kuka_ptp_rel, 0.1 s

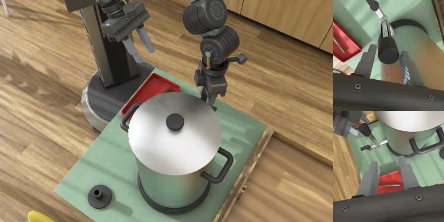R joints 130 18 -99 109 -69 4 -17, 556 -58 425, 53 21 -82, 38 -93 0, 34. L joints 116 -3 -135 56 -54 46 -127, 675 76 279, 7 -11 -99, 96 -25 10, 41. Torso joints 730. Camera 1101 -245 1108, -46 21 -86, 44 90 -2

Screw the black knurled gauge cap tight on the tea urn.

R: PTP_REL {A1 -0.02, A2 -0.11, A3 -0.02, A4 -0.11, A5 0.00, A6 0.01, A7 -0.02}
L: PTP_REL {A1 -0.02, A2 0.05, A3 -0.04, A4 -0.01, A5 0.05, A6 0.02, A7 -0.03}
L: GRIP(60.2)
